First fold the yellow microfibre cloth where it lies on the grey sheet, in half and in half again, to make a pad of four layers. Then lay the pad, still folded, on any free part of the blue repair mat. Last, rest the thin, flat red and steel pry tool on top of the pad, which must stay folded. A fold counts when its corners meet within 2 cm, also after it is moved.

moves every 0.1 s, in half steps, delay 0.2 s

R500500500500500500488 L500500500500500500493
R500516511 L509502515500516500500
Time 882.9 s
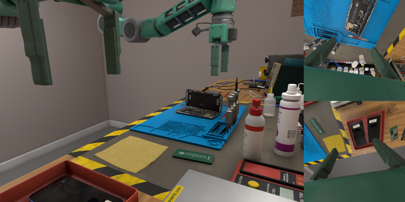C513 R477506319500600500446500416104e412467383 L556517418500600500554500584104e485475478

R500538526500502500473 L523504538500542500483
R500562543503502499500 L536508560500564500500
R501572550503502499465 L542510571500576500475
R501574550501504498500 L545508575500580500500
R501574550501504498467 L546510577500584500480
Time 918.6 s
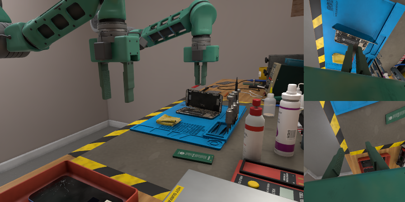C513 R479527367500600500584501446061e394486402 L537533425501600500584500446011e468482490

L441562459
L464572472
L477568482
L487562488
L492552494
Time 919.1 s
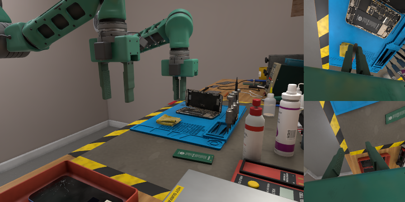C513 R479527367500600500584501446061e394486402 L521546414500600500584500446011e465487490

L497538497
L500528500
L502514501
hold
hold
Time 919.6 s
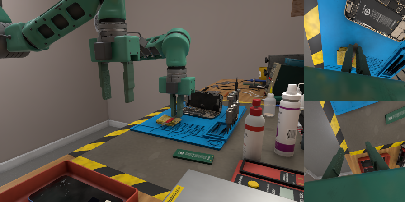C513 R479527367500600500584500446061e394486402 L519557413500600500584500446011e465489490

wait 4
L500498500500500500507
L500496500500500500515
L500496500
L500494500500500500517
L501490498
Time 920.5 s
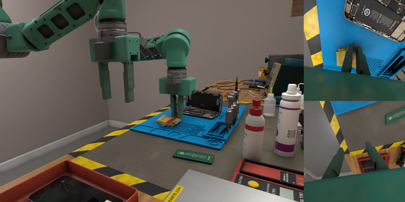C513 R479527367500600500584500446061e394486402 L520557413500600500584500446011e465489490

L501482498500500500515
L500468500
L497450503
L488436508
L477428514
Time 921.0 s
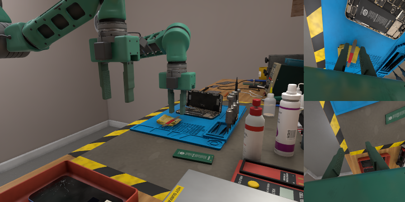C513 R479527367500600500584500446061e394486402 L519550413500600500584500446029e464488490

L465434522
L458444528
L458458528
L460466524
L465472522
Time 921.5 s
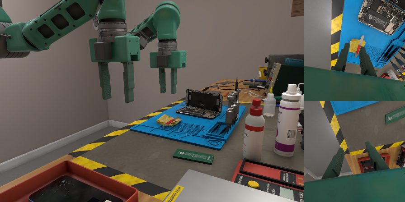C513 R479527367500600501584501446061e394486402 L511533419500600499584499446029e459485497

L473478517
L485488509
hold
hold
hold
